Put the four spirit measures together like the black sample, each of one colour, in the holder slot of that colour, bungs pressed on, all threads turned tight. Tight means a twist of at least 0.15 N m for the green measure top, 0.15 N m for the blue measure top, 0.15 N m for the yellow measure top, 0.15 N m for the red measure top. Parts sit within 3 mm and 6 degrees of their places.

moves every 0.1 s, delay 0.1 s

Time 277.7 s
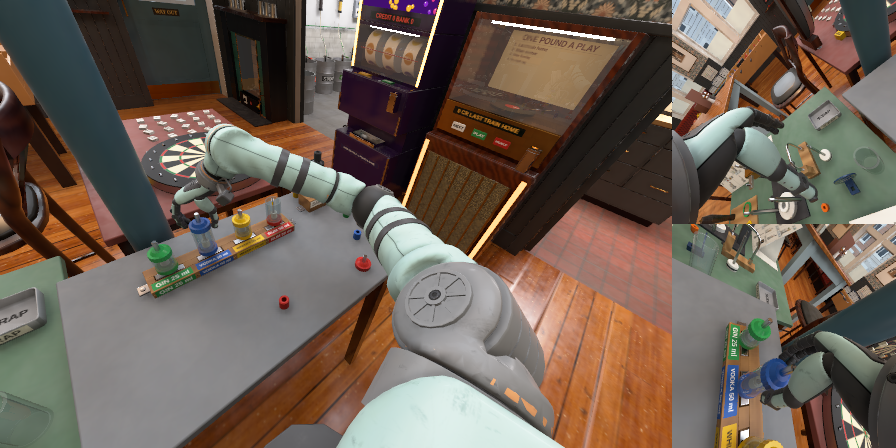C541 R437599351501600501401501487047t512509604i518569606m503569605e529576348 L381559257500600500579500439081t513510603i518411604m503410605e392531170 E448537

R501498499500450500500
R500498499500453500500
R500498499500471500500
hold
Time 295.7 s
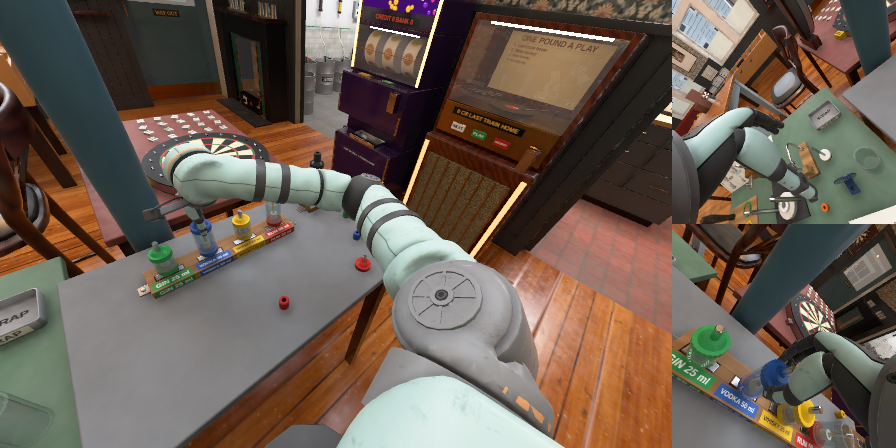C541 R437600351500600500448500585033t513515605i517562606m503561606e523571349 L380559258500600500579500439081t513510603i518411604m503410605e392531170 E448537

R500499499501545499500
R500499499501527499500
R501498500500509499500
hold
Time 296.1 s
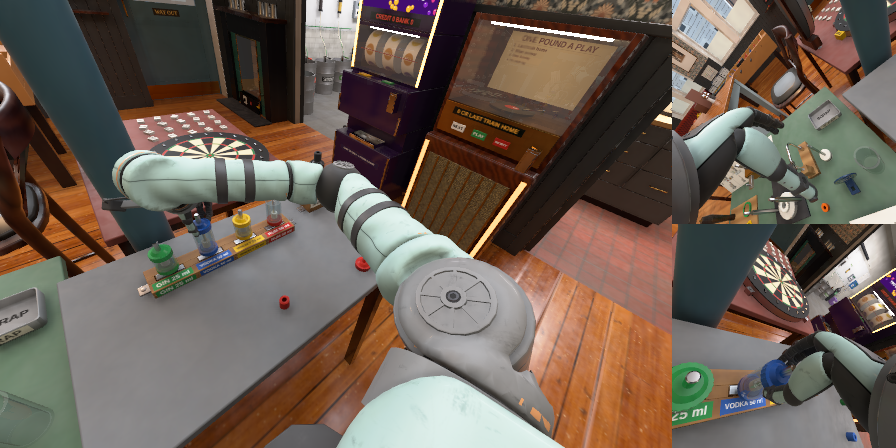C541 R437600352500600501497499600033t513515605i517562606m503561606e511564347 L381559257500600500579500439081t513510603i518411604m503410605e392531170 E448537

R501499500
R501499499t502517497i500490498m501494498
Rt501506499i500496499m500498499
R501499499500498500500t500499500i500501500m500501500
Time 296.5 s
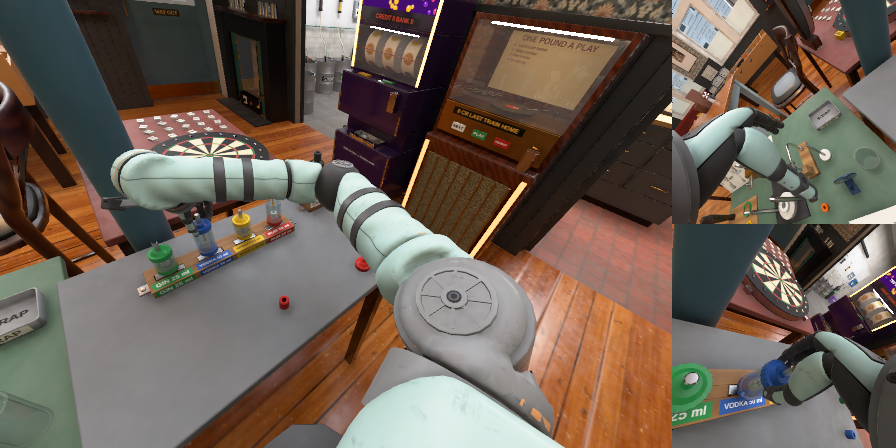C541 R437600351500600500497500600034t513515605i517562606m503561606e510564347 L381559257500600500579500439081t513510603i518411604m503410605e392531170 E448537

R501499499500497500500t500499500i500501500
R501499499500495500500t500498500i500502500m500502500
R501498499500488500500t500498500i500502500m500502500
R501498499500479500500t500495500i500505500m500507500
